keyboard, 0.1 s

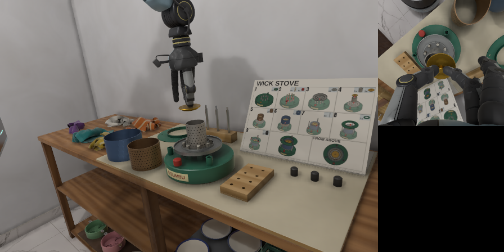R -20 156 844, 0 100 0, -20 0 98, 8, tips 0 -17 175, 30 95 176, 0 14 177, -30 95 176. Camera 419, -3 28 96, 99 12 0

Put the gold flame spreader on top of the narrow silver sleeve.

> d3 f11 s4 x8
